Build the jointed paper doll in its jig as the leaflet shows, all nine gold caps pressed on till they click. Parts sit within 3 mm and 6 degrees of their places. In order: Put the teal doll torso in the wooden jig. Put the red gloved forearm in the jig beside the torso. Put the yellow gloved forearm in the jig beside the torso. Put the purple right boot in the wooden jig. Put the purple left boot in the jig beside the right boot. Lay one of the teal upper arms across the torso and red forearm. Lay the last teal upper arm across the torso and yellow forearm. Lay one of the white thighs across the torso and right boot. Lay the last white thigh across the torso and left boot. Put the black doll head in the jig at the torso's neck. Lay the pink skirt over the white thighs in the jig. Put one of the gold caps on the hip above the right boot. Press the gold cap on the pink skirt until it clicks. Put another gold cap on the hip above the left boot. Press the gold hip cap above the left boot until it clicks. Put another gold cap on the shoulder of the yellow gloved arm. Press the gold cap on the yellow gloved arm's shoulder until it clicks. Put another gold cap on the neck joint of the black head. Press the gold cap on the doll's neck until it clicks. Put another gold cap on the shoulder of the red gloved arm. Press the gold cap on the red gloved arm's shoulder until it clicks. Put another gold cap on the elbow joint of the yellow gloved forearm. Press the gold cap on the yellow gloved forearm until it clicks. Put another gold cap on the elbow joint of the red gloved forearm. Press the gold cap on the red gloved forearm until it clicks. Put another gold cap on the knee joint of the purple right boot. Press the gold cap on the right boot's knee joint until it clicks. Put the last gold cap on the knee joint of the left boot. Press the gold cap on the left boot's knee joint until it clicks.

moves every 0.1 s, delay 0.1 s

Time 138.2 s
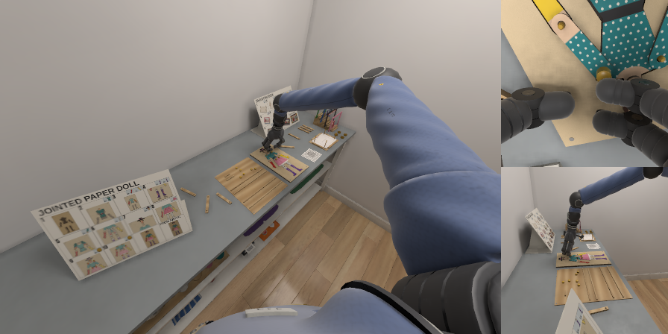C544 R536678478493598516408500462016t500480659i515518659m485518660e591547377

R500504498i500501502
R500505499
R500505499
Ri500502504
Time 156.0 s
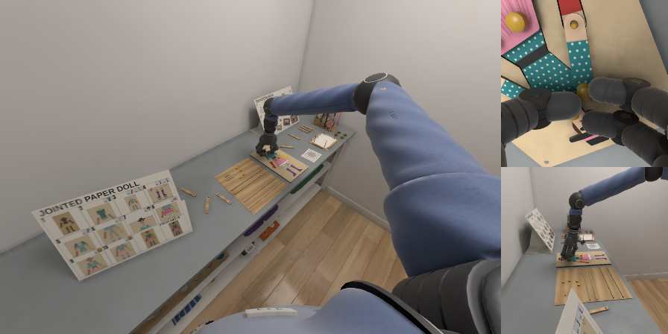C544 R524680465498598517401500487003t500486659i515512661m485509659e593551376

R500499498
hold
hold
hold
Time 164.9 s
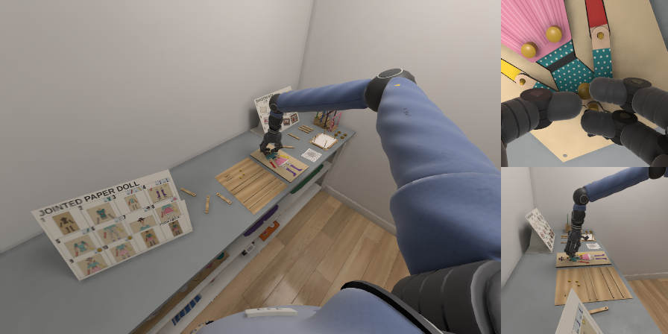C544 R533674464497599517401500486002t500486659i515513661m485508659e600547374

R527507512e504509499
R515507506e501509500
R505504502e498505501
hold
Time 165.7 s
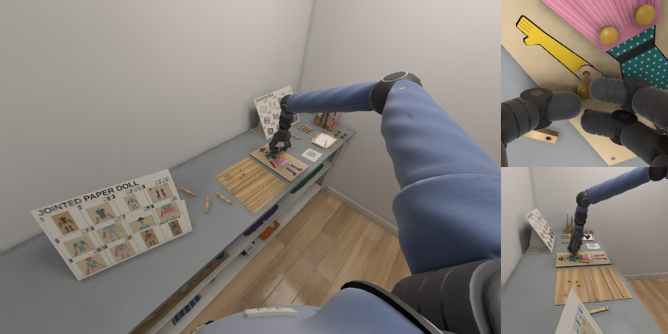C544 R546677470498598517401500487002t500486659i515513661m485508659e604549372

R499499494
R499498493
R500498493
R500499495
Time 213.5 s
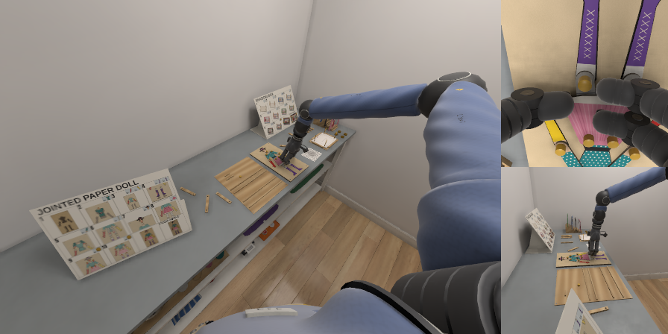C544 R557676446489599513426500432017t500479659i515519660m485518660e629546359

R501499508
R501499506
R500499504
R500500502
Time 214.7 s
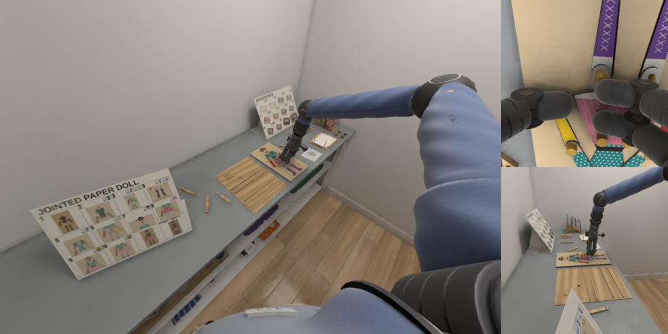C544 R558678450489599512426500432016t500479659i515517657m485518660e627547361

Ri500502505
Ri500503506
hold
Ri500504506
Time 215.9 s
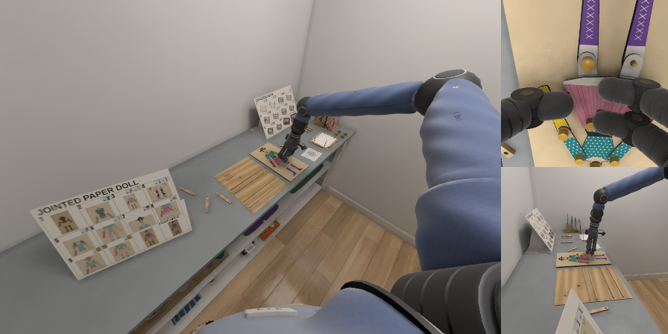C544 R550673446489599513424500435017t500479659i515519661m485518660e626545361

R448498477500510500500e478500513
R447498476500511500500
R447499475500511500500
R447498476500511500500
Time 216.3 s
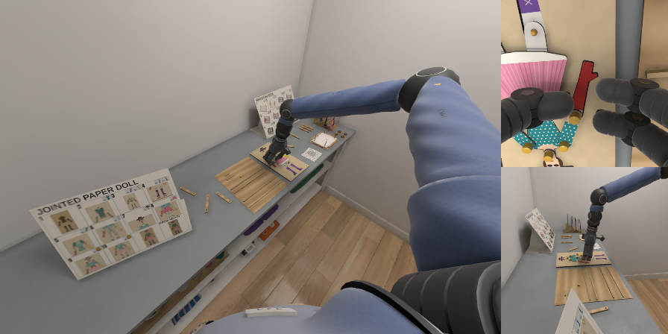C544 R531673438491599515415501447017t500479659i515519661m485518660e619544365

R447499476500511500500e468506516
R446500476500511501500e465505516
R446501475500511501500e461505516
R447502475500511500500e460507515
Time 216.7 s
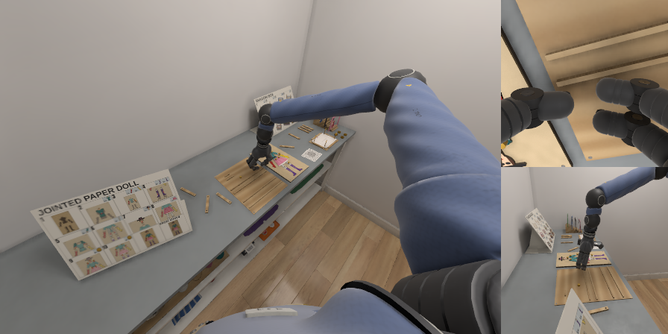C544 R508674428493598516408500462017t500479659i515519661m485518660e605547372

R450502477500510500500e459509514
R454504479500509500500e461511512
R464506483500507500500e467509509
R476506489
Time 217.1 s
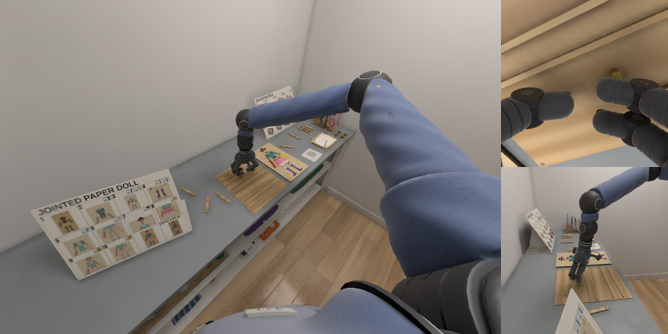C544 R486676419497598517403501477017t500479659i515519661m485518660e585550379

R488504494500501500500
R496501497
R499499498
hold
hold
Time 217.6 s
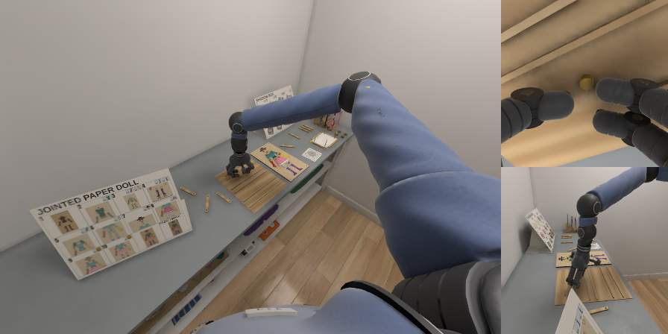C544 R483677417497598517402501478017t500479659i515519661m485518660e581551380

R499503499
R499506499
R499507499
R499506499
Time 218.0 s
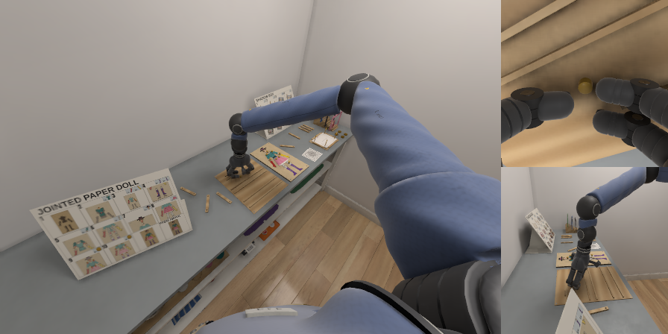C544 R483679417497599517402501478017t500479659i515519661m485518660e581552380

hold
hold
hold
Rt500505500i500494500m500495500
hold
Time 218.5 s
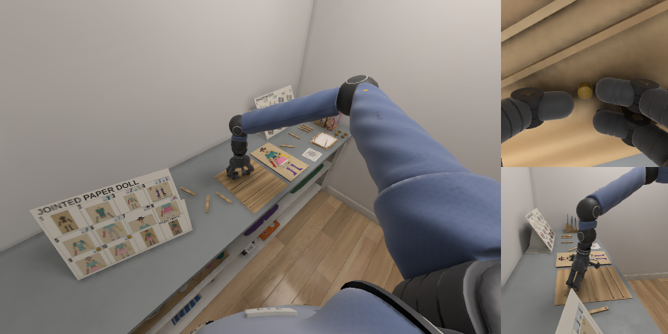C544 R483681417497598517402501478017t500479659i515518661m485518660e581553380

Rt500505500i500494500m500495500
Rt500504500i500494500m500495500
Rt500504500i500494500m500495500
Rt500499499i500499499m500495500
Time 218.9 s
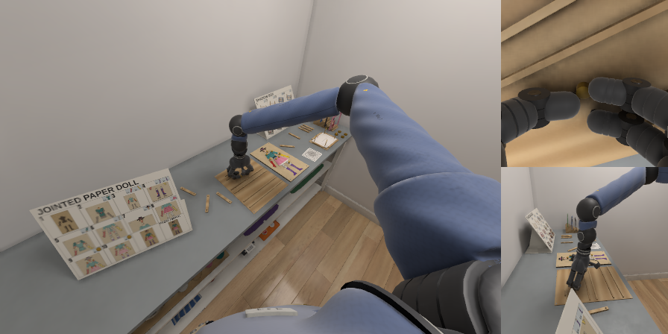C544 R483681417497598517402501478005t500485660i515512661m485512660e581553380

Rt500501498i500498498m500500499
Rt500503497i500496497m500500499
R499497499m500500499
R499494499
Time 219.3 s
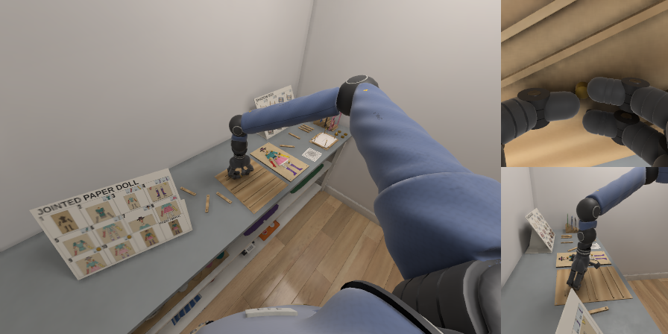C544 R483681417497598517402501478004t500484659i515512661m485510659e581553380

R505488501
R515483504500501501500
R529482509500502501500
R545485514500504500500e535490490
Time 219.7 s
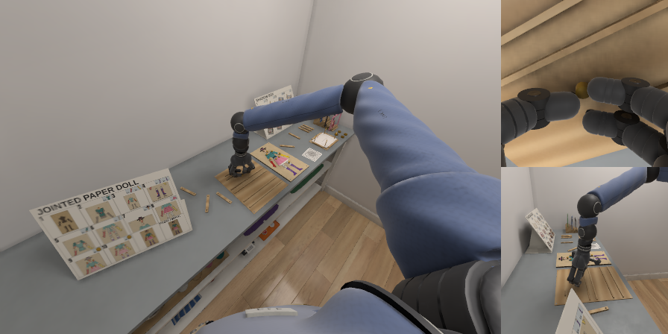C544 R487676419496598517402500479004t500485659i515512661m485509659e589550378

R553489517500504500500e541493487
R556492519500504500500e540495486
R557496519500505499500
R556497519500505499500
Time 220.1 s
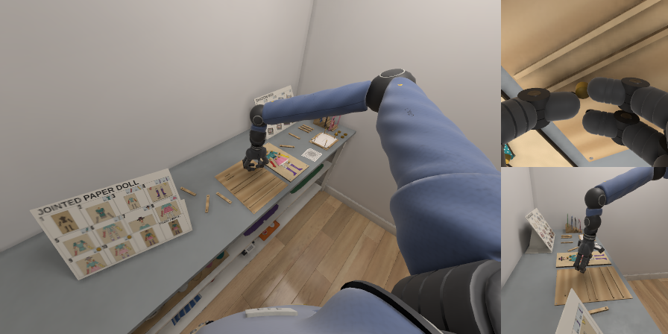C544 R507672426497598517401499484004t500485659i515512661m485509659e602547373

R556499519500504500500
R557500519500504500500e534502483
R554503517500504499500e528501485
R548505516500504499500e522506488
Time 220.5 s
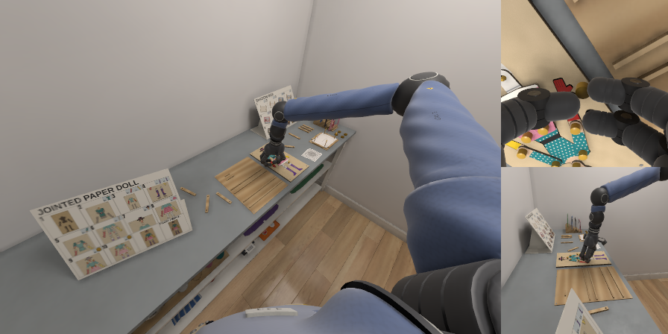C544 R532672434498599517400499491004t500485659i515512661m485509659e618547366

R538508512500503499500e516506491
R524509508501502499500
R511506503
R503501501
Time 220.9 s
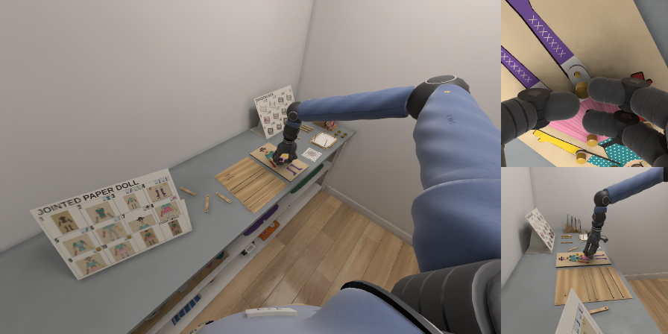C544 R549676440499599517400500495004t500485659i515512661m485509659e625549361

R500498499
hold
hold
R499499498
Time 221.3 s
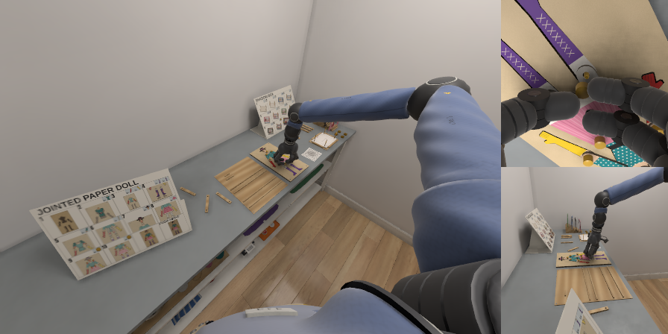C544 R550677440500598518400500495004t500485659i515512661m485509659e626549361

R498499496
R498499494
R499498493
R499499494
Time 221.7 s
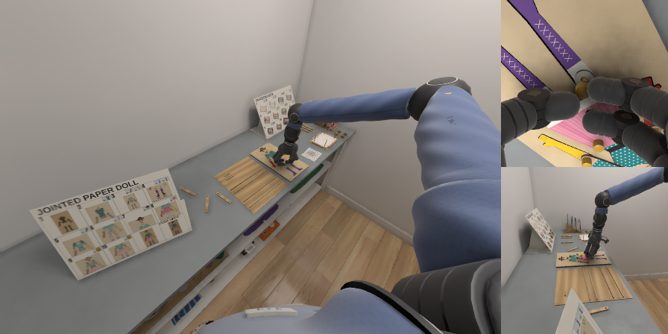C544 R550677439500598518400500495004t500485659i515512661m485509659e626549361

R499500497500500501500
R499501499
hold
R499500498
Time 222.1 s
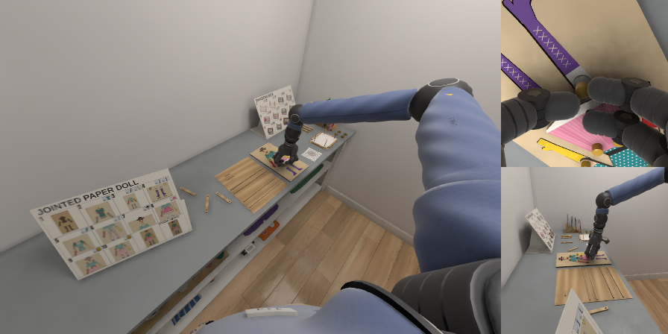C544 R550678438499598518400500495004t500485659i515512661m485509659e627550360

R499500498
R499500499
hold
hold
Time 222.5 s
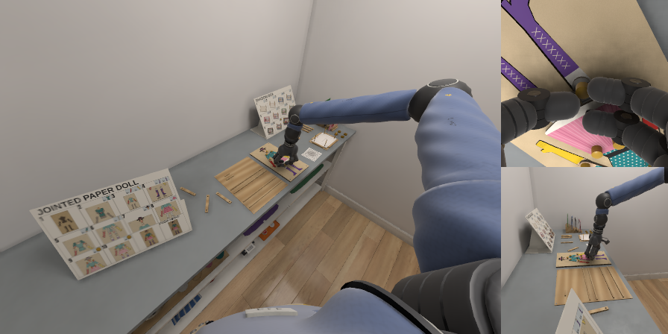C544 R550678438499598518400500495004t500485659i515512661m485509659e627550360

hold
Rt500502499i500498499
Rt500499500i500501500
Rt500498500i500502500m500502500
Rt500497500i500503500m500504500
Rt500495500i500507500m500508500
Rt500497500m500507501
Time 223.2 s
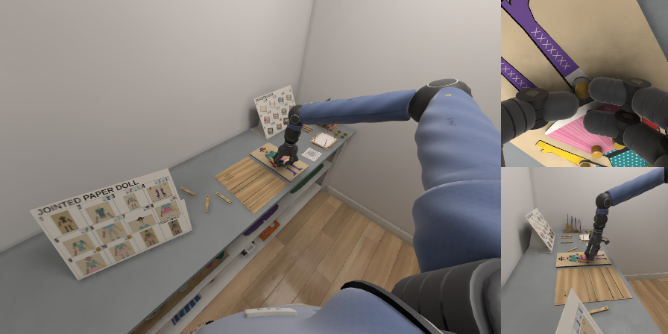C544 R550678438499598518400500495007t500483659i515513661m485511659e627550360

Rm500505501
Ri500501500
Ri500500499
Rm500501500
R500496498
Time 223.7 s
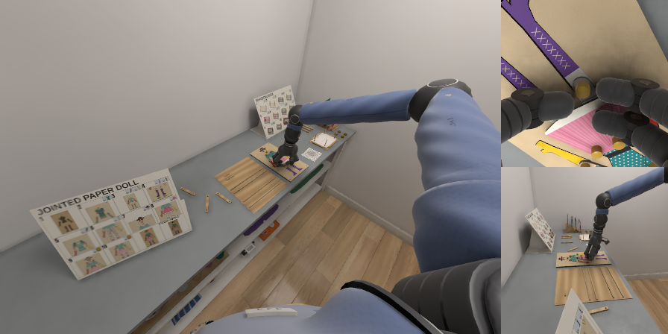C544 R550678438499598518400500495016t500480659i515519660m485518660e627550360

R500493498
R500492499
R500493500
R502494501
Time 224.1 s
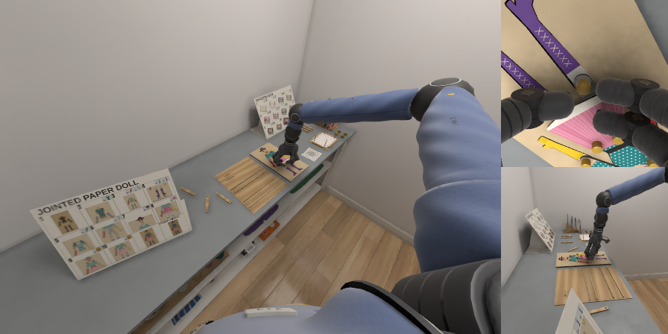C544 R550676438499598518400500495016t500480659i515519660m485518660e628550360

R505496503
R507498504
R507499505
R506499504
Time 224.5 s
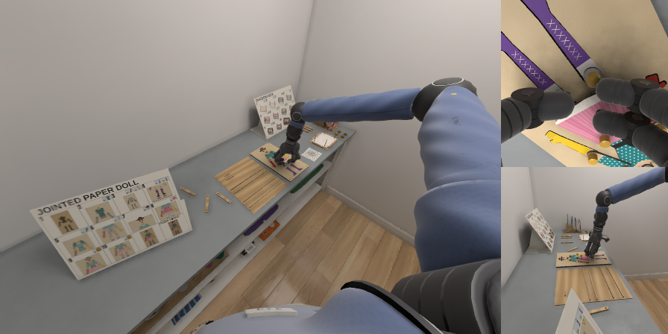C544 R552676440499598517400499495016t500480659i515519660m485518660e628549359

R503500502
R501501500
R500502499
R500503499
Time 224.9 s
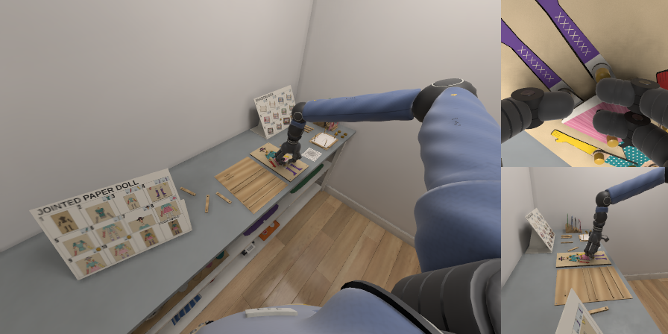C544 R554677441499598517400499495016t500480659i515518659m485518660e629550359

R499503498
R500504498i500501502
R500505498
hold
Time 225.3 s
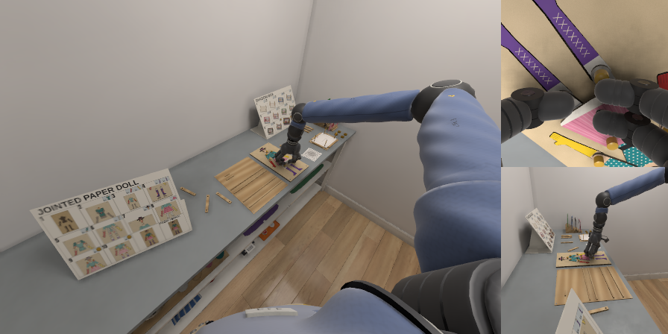C544 R554678441498598517400499495016t500480659i515518658m485518660e629551360

R501504498500500499500i500502504
hold
Ri500503505
hold
R501499498i500504506
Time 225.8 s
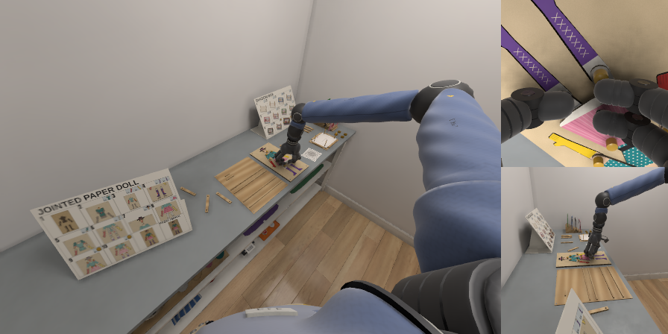C544 R554678441498599517400499496016t500480659i515517658m485518660e628551360

R501493498e500497500
R501488499i500505505e501492499
R499485499
R499487498i500499498
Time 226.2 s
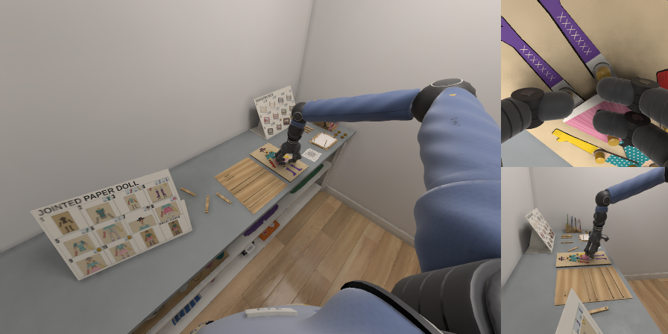C544 R554675441499599517400500495018t500480659i515521664m485518660e629548359

Ri500497497
hold
Ri500499498
Ri500500499m500501500
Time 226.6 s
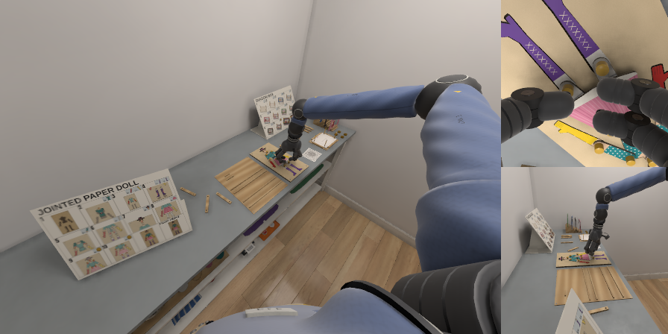C544 R554673441499598517400500495017t500480659i515519661m485518660e629547359

R499493499500499500500t500491500i500509499m500509500
R499484499499497500500t500484501i500517502m500518502
R500469498497491499500t500482508i500524515m500524515
R501454497495484498500t500477517i500521516m500520516
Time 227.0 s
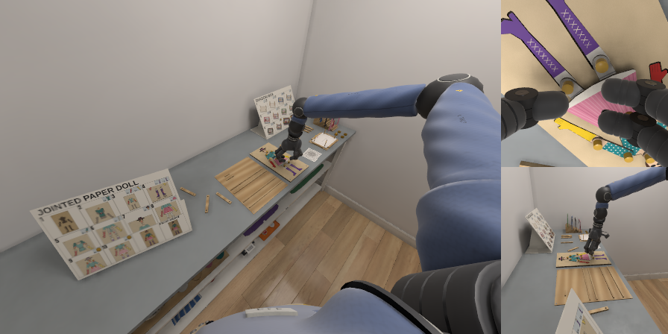C544 R554670441499599517400500493032t500472659i515526660m485526661e629546358

R502444495493479498500t500483515m500512511e496472499
R504442491492478498500i500508505m500508505e495467498
R507450484492479497500e496465496
R511462476493481497500e499466493
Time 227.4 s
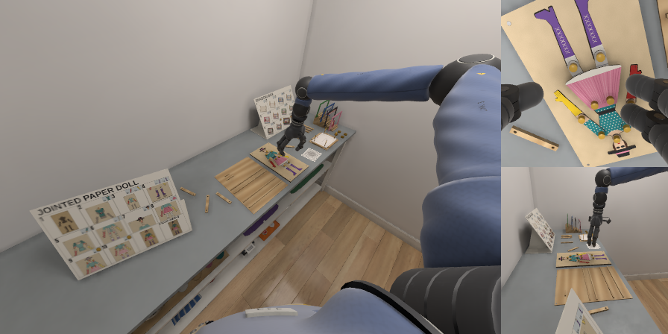C544 R555649438497600508406500466077t500449677i515548677m485548677e630534357

R512478475495486497500t500500499e503477492
R510493479497492498500
R506501487
hold
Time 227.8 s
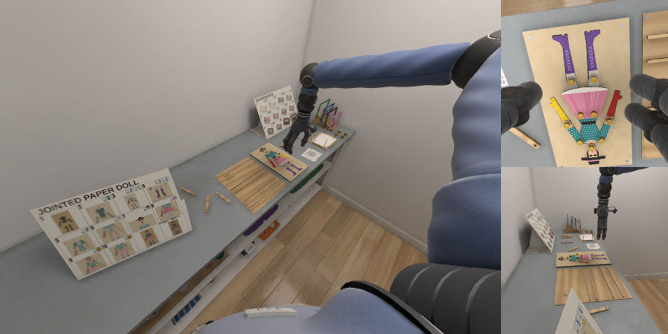C544 R560639428499600501416500446080t500449676i515551678m485551678e633524353

hold
hold
R499498498
hold
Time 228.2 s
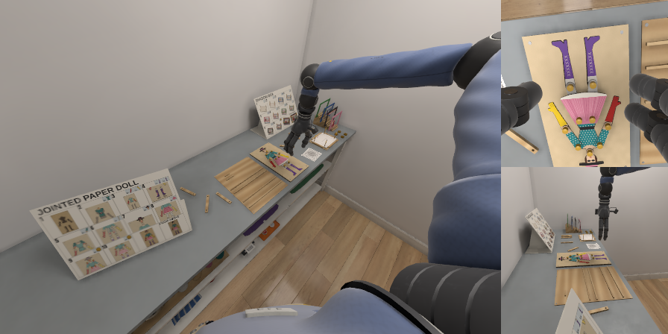C544 R560640428500600500416500446080t500449676i515551678m485551678e632524352

hold
hold
R500498498
hold
hold
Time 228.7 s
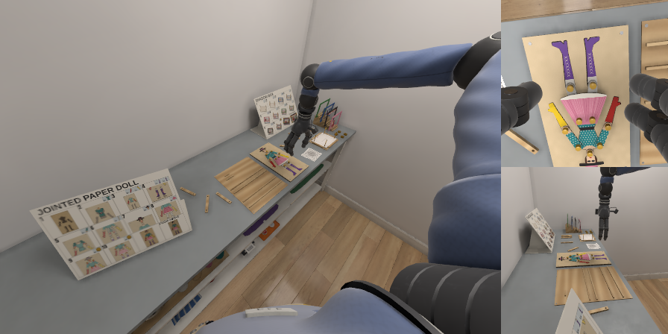C544 R561639428500600500416500446080t500449676i515551678m485551678e633524352

hold
R499499499
hold
hold
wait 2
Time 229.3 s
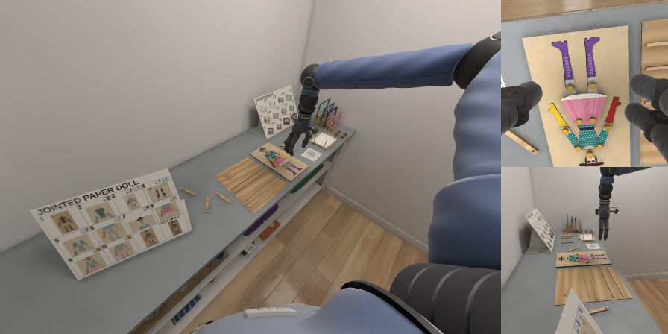C544 R561640428500600500416500446080t500449676i515551678m485551678e633524352

hold
hold
hold
hold
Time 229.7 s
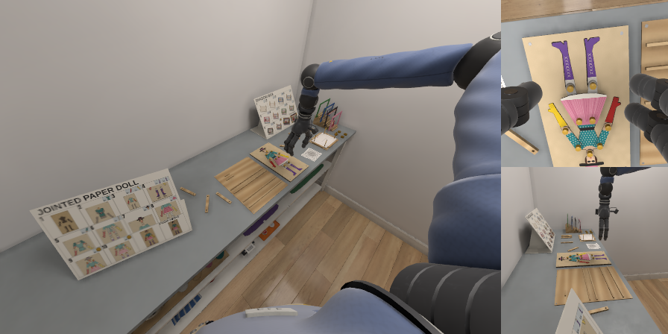C544 R561640428500600500416500446080t500449676i515551678m485551678e633524352

hold
hold
hold
hold
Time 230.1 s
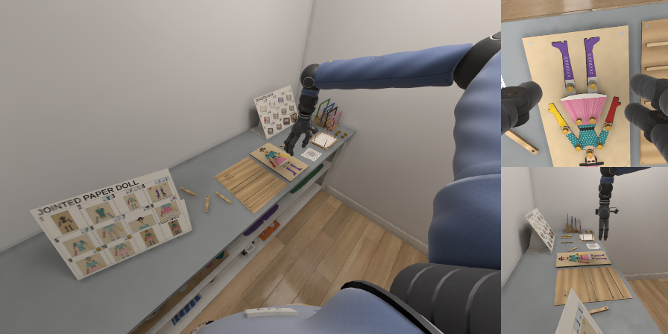C544 R561640428500600500416500446080t500449676i515551678m485551678e633524352

done
